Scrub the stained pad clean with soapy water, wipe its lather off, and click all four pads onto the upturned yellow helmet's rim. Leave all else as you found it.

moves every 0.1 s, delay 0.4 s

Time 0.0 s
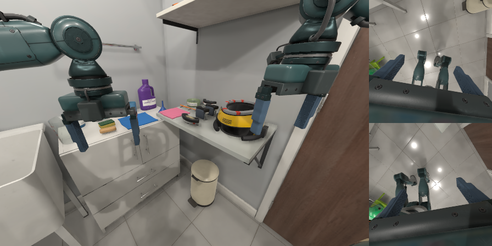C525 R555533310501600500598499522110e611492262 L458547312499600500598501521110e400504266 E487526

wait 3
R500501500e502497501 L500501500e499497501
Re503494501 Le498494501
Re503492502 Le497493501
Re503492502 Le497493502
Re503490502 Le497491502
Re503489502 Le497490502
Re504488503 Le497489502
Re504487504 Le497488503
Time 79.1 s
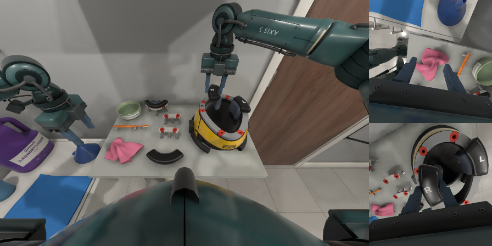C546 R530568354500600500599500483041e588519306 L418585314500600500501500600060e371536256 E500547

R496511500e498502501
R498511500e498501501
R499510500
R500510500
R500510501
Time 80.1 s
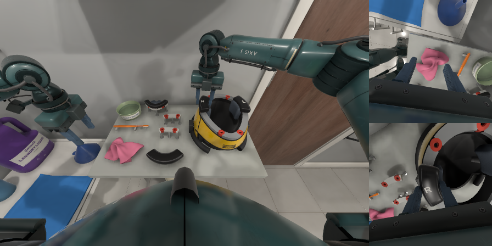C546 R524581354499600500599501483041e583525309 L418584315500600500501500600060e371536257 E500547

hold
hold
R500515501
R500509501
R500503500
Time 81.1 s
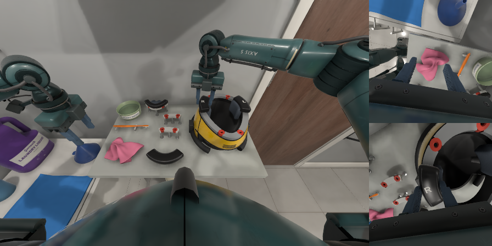C546 R524580354500600501599500483040e583524308 L418584314500600500501500600060e371535256 E500547

hold
hold
hold
R500494500
R500483500
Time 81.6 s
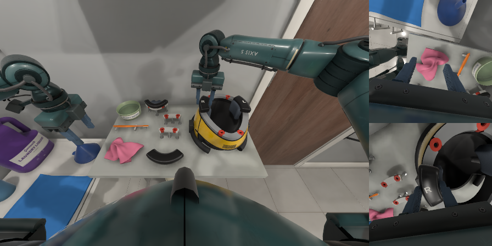C546 R524580354500600501599500483045e583525308 L418584314500600500501500600060e371535256 E500547

R496477495500504499500
R489481486500511499500
R481490477500519500503
R474502469500526500500
R470510464500530500500
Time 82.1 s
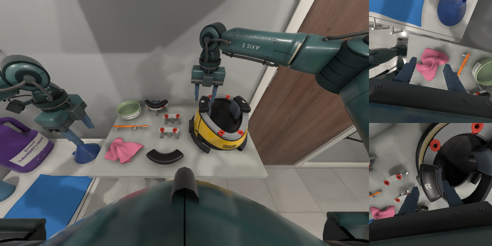C546 R524575354500600500598500482052e583523308 L418585314500600500501500600060e371536256 E500547

R469512463501532500500
R469512463501532501503e485494502
R469512463500532501500e482493502
R469512463500532501500
R469511463500532500500
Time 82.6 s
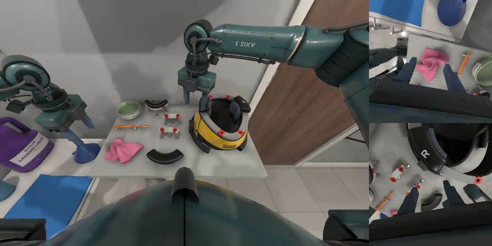C546 R511574339501600500582499443055e580519308 L418585314500600500501500600060e371535256 E500547

R469511463500532500503
R470511464500530501500
R475510469500526501500
R481507477500520501500
R488504487500513500500
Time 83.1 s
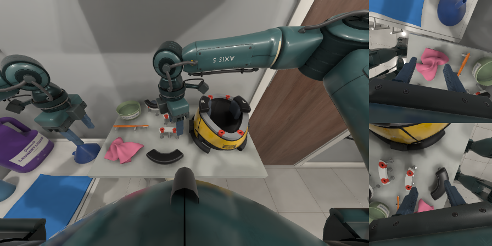C546 R494580318501600501536500407061e569516309 L418584314500600500501500600060e371535256 E500547

R495502494500506500500
hold
hold
hold
R500510501
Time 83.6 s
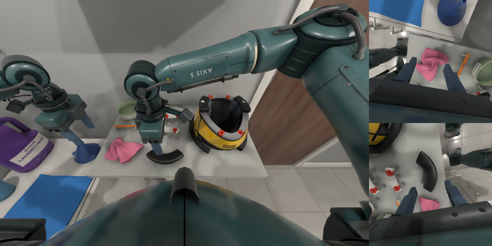C546 R484584306501600500499500400061e557515309 L418584314500600500501500600060e371535256 E500547

R500521501500500500497
R500530500
R501534501
R501532500
R500526500
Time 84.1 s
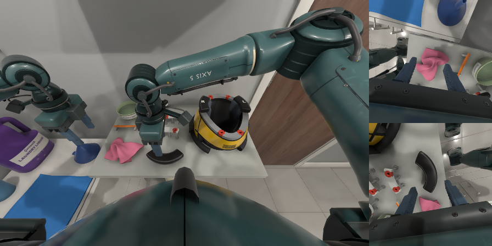C546 R484587306500600500499500400061e557515310 L418584314500600500501500600060e371535256 E500547

R500522500e495508501
R500520501
R500517501
R500515500
R500509500
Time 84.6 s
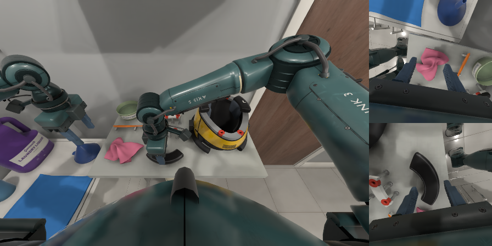C546 R484603306500600500499500400058e555524311 L418584314500600500501500600060e371535256 E500547

R500503500
hold
R500500500500500500460
R500500500500500500460
R500500500500500500460
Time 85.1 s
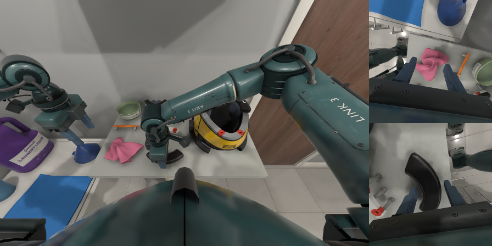C546 R484610306500600500499500400058e553528312 L418584314500600500501500600060e371535256 E500547

R500500500500500500460
R500500500500500500490
R500500500500500500490
R500500500500500500490
hold
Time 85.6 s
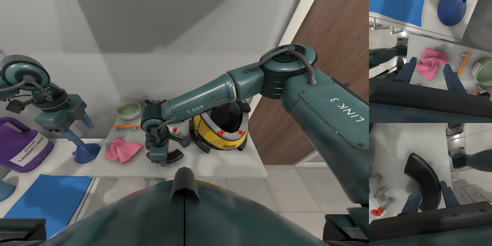C546 R484610306500600500499500400043e553528312 L418584314500600500501500600060e371535256 E500547

hold
hold
hold
R500488500
R500476500500501500500
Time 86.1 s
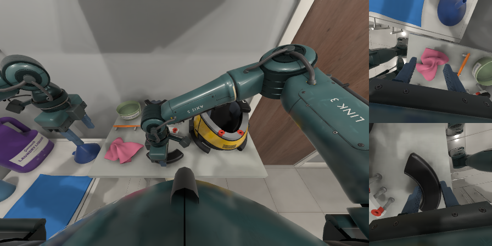C546 R484610306500600500499500400043e553528312 L418584314500600500501500600060e371535256 E500547

R500470500500504500500
R500469500500510500500
R500466500500520500500
R500463500500528500500
R500462499500531500500
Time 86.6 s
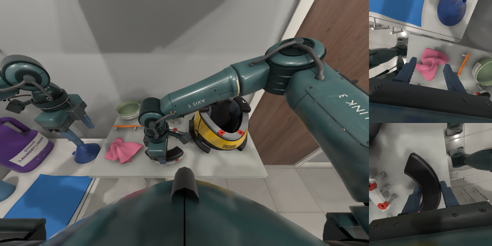C546 R484604306500600500497500400043e554525312 L418584314500600500501500600060e371535256 E500547

R500462500500532500500
R501463501500533500500
R503464503500533500500e505474490
R508471508500533500500
R514479514500533500500
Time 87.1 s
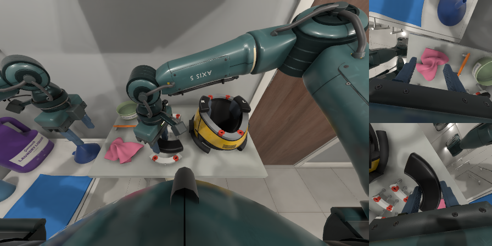C546 R484584306500600500455500411043e556514309 L418584314500600500501500600060e371535256 E500547

R521488520500533500500
R527494525500533500500
R530498529500532500500
R531500530500532500500
R531501530500533500500
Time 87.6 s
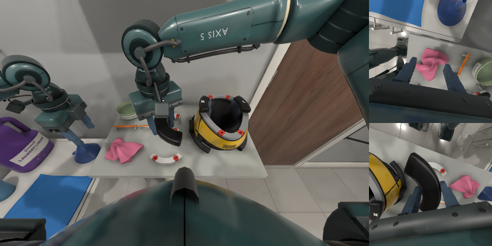C546 R488569310500600500411500454043e561503305 L418585314500600500501500600060e371536256 E500547

R531500530500533500500
R531500530501532500500
R531500529501532499500
R531500530500533499500e513498495
R531500530500533500500e511498496
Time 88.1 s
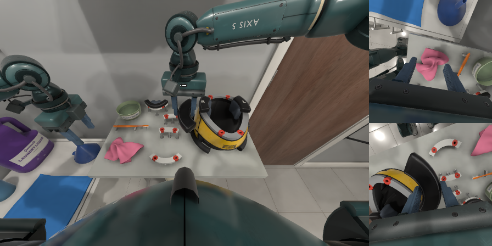C546 R505568326500600499401500515043e574501303 L418585314500600500501500600060e371535256 E500547

R531500530501532500500
R531500529501532500500
R531500529500532500500
R530500530500532500500
R529501529500531500500
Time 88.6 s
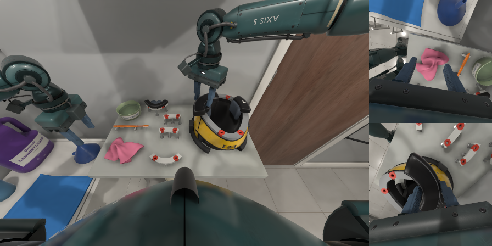C546 R522568342500600499428500569043e582501301 L418585314500600500501500600060e371536256 E500547

R528501527500530500500
R523500521500524500500
R516500515501516499500
R508499508501509499500
hold
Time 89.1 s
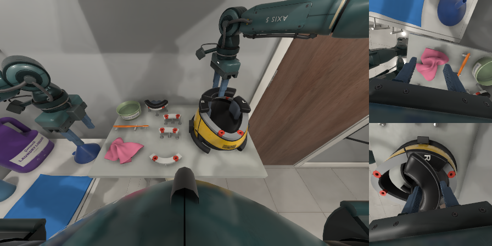C546 R538569358499600499480500598043e585503301 L418585314500600500501500600060e371536256 E500547

R500500500
hold
R500501501
R499506508
R499511517
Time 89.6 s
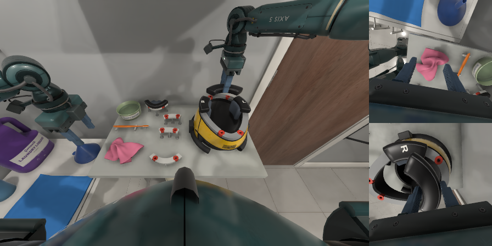C546 R544569364500600500501500600043e585505301 L418585314500600500501500600060e371536256 E500547

R499514521
R500514520
R500513514
R500512508
R500511504
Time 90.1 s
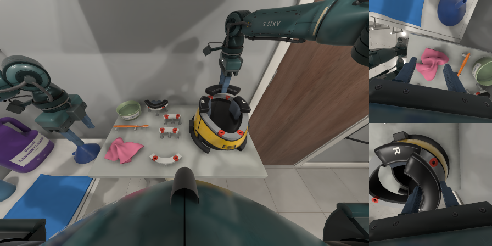C546 R544572368500600500501500600043e582507304 L418585314500600500501500600060e371536256 E500547

R500510502
R500510501
R500509500
R499511500
R499512500
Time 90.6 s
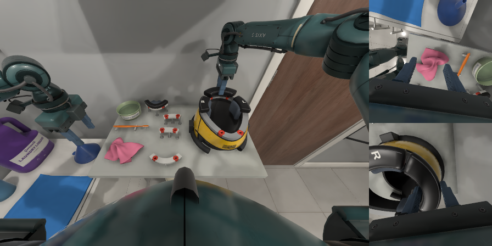C546 R544579374500600500501500600043e577514307 L418585314500600500501500600060e371536256 E500547

R499516500
R499520500
R499521500
hold
hold
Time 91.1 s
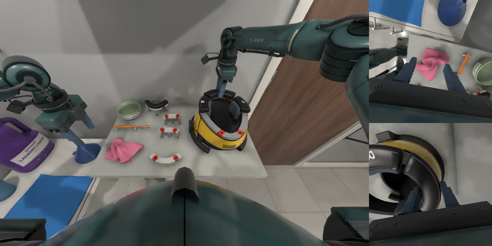C546 R544581375500600501501499600043e577516309 L418585315500600500501500600060e371536257 E500547

R499514500
R499509500
R499503500
R499499500
R499498500
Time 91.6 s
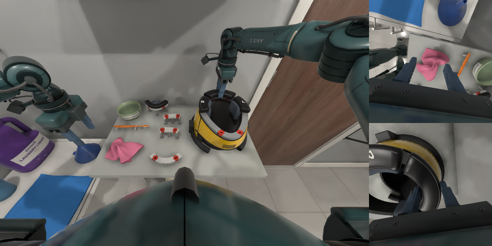C546 R544582375500600501501499600043e577516309 L418585315500600500501500600060e371536257 E500547

hold
hold
R500500500500500500500
hold
hold
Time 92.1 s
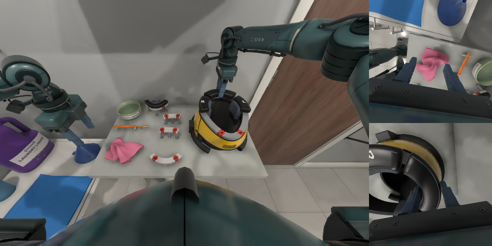C546 R544581374500600500501500600043e577515308 L418585314500600500501500600060e371536256 E500547

hold
R500500500500500500512
hold
hold
hold
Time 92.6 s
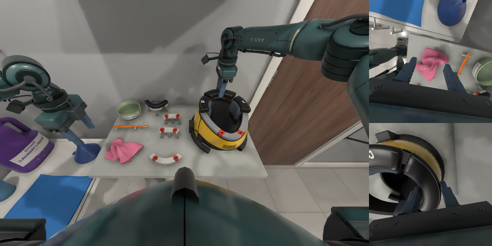C546 R544581374500600500501500600043e578515308 L418585314500600500501500600060e371536256 E500547

hold
hold
R500487500 L507499510
R501474499 L515498521500500500503
R510470494 L524496531
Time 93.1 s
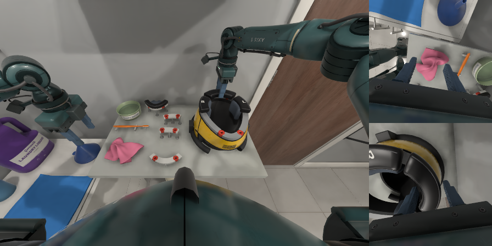C546 R544581374500600500501500600055e578515308 L418585314500600500501500600060e371536256 E500547

R522477487 L528495537500500500503
R535487481 L531495540
R543496476 L531495540
R547499474 L531495541
R547499473499500500500 L531495541501500500504
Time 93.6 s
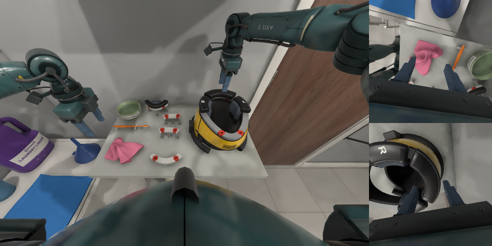C546 R547572372500600501501499600055e579511306 L426584325500600500501500600064e375535266 E500547

R546499473 L530495541e536493536
R546500473e539507471 L530495542
R546500474e537512470 L531495542
R546500474 L531495541501501500503
R544498475 L529494540
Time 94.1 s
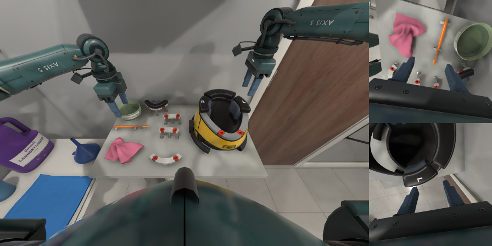C546 R570569359500600500501500600055e601507294 L442581346500600499501501600068e390534289 E500547

R541499476e526516471 L527496537501500500500
R534500480e521517476 L522497531
R525501486 L515497522
R512500493 L506498512
R503499498 L501500504
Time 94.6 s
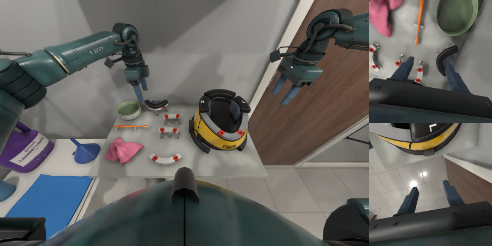C546 R595569345499600500501500600055e621511277 L459578368500600499501501600071e414531306 E500547

hold
hold
L500513501500500500489
L500526502500500500474
L500536503
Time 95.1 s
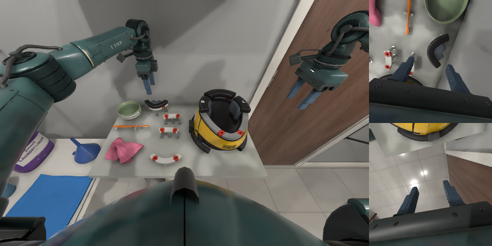C546 R604569340500600500501500600055e627516269 L465578376500600500501500600071e429530311 E500547

L500537503500500500484
L500533502
L500526501
L500522500
L499519500
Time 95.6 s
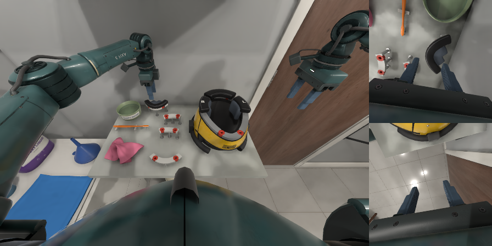C546 R603569340500600500501500600055e627516269 L465589377500600500501500600046e429535311 E500547

L499511500
hold
hold
L500500500500500500460
L500500500500500500460
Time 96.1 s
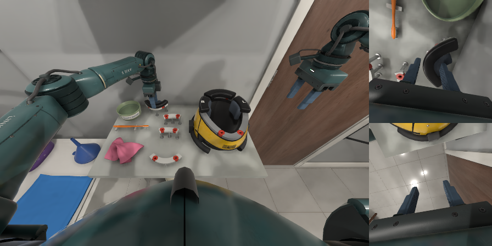C546 R603569340500600500501500600055e627516269 L464602377500600500501500600044e430542311 E500547

L500500500500500500460
hold
hold
hold
hold
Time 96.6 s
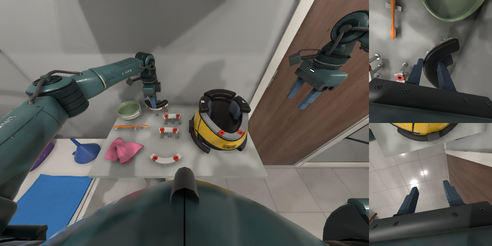C546 R603569340500600500501500600055e627516269 L465602377500600500501500600030e430542311 E500547

hold
L500489501
L500478501
L500467501
L501460499
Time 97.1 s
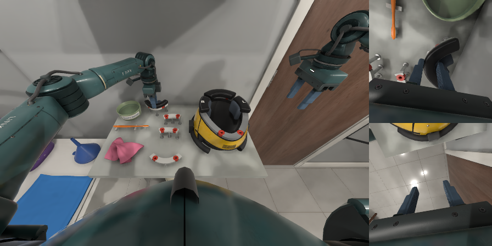C546 R603569340500600500501500600055e627516269 L465602377500600499502501600029e430542311 E500547

L501454499
L502453498
L508458495
L514466490
L523478484
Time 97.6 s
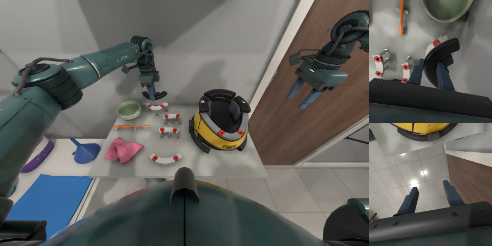C546 R603569340500600500501500600055e627516269 L465587377500600500501500600029e429536311 E500547

L531486478
L537495474
L541499472
L543501471
L543500471
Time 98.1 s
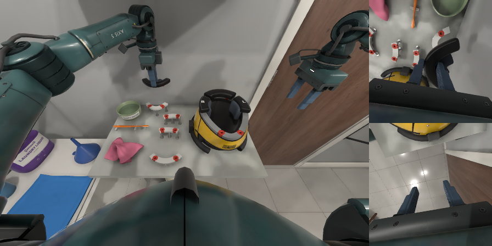C546 R603569340500600500501500600055e627516269 L472569372499600500501500600029e431526311 E500547

L543500471499501500500
L542501471
L541501471
L543500471
L543500471
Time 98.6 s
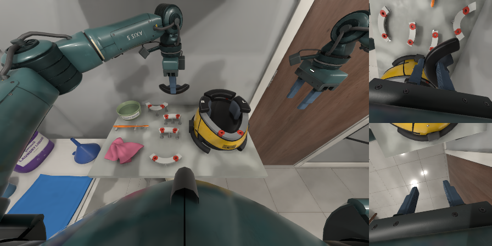C546 R603569340500600500501500600055e627516269 L495568356499600500501500600029e435525311 E500547

L543500471
L542500471
L541500471
L541501471
L539501474
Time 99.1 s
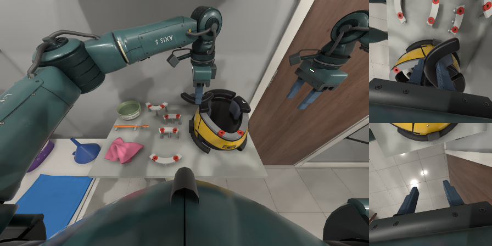C546 R603569340500600500501500600055e627516269 L518568341499600500502500600029e448525312 E500547

L532501479500501499500
L521500485
L511500492
hold
hold
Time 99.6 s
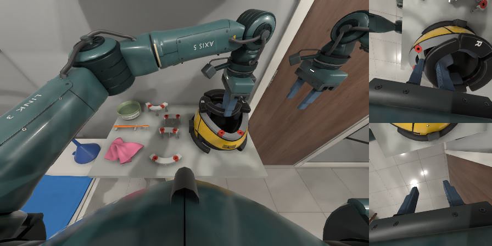C546 R603569340500600500501500600055e627516269 L539568326499600500502500600029e466524309 E500547

hold
hold
L500507490
L500514482
L500517481500500501500
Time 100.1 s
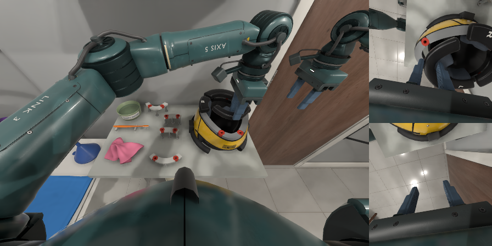C546 R603569340500600500501500600055e627516269 L543568323500600500503500600029e470524308 E500547

L500516484
L500514490
L499513495
L500512498
L500511500
